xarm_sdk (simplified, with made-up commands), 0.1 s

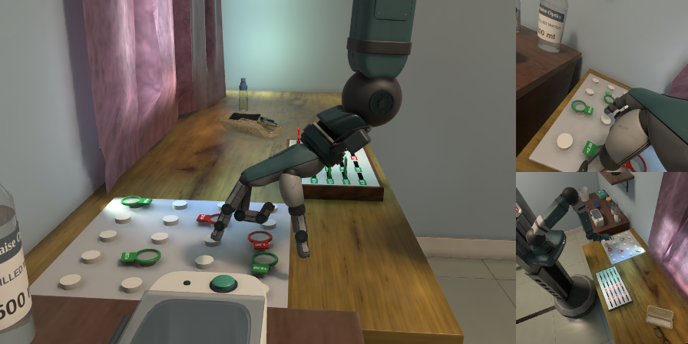R 413 363 59, -5 32 -95, 93 37 8, 72, tips 16 -12 123, 15 105 124, 7 44 74. Base. Camera 85 833 354, 54 -77 -33, -82 -58 0
arm.set_servo_cartesian([412.5, 363.3, 58.8, 175.2, -18.4, 113.2])
arm.set_gripper_position(634)
arm.move_thumb(15.6, -12.0, 123.1)
arm.move_index(15.4, 105.5, 123.6)
arm.move_middle(6.6, 43.6, 74.1)
base.move(0.0, 0.0, 0.0)

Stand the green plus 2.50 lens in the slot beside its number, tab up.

arm.set_servo_cartesian([412.5, 362.2, 57.5, 176.1, -16.2, 115.0])
arm.set_gripper_position(605)
arm.move_thumb(15.5, -4.1, 123.7)
arm.move_index(15.5, 96.4, 124.6)
arm.move_middle(6.6, 43.8, 73.6)
